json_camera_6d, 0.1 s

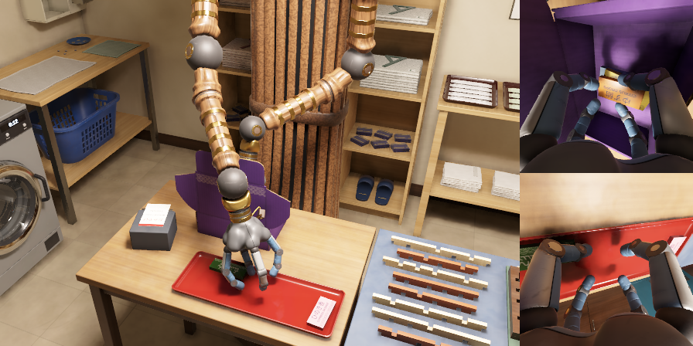R -9 290 1366, 22 93 29, 33 21 -92, 76, tips 0 -48 179, 47 0 179, 0 48 179, -48 0 179. L -66 139 1569, -15 97 16, -42 -21 88, 52, tips 0 42 178, 31 0 174, 0 -30 174, -42 -2 178. Base. Camera 1026, 0 -84 -54
{"right": {"position": [-0.009, 0.290, 1.366], "rotation": [0.919, -0.298, 0.258, 0.326, 0.209, -0.922], "gripper": 0.076, "thumb": [0.000, -0.048, 0.179], "index": [0.047, 0.000, 0.179], "middle": [0.000, 0.048, 0.179], "ring": [-0.048, 0.000, 0.179]}, "left": {"position": [-0.066, 0.139, 1.569], "rotation": [-0.894, -0.065, -0.443, -0.421, -0.213, 0.882], "gripper": 0.052, "thumb": [0.000, 0.042, 0.178], "index": [0.031, 0.000, 0.174], "middle": [0.000, -0.030, 0.174], "ring": [-0.042, -0.002, 0.178]}, "base": [0.000, 0.000, 0.000]}

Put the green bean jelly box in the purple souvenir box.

{"right": {"position": [-0.015, 0.290, 1.370], "rotation": [0.920, -0.296, 0.258, 0.326, 0.208, -0.922], "gripper": 0.077, "thumb": [0.000, -0.048, 0.179], "index": [0.048, 0.000, 0.179], "middle": [0.000, 0.048, 0.179], "ring": [-0.048, 0.000, 0.179]}, "left": {"position": [-0.066, 0.141, 1.570], "rotation": [-0.894, -0.066, -0.442, -0.420, -0.215, 0.882], "gripper": 0.037, "thumb": [0.000, 0.033, 0.176], "index": [0.031, 0.000, 0.174], "middle": [0.000, -0.029, 0.174], "ring": [-0.031, 0.008, 0.174]}, "base": [0.000, 0.000, 0.000]}
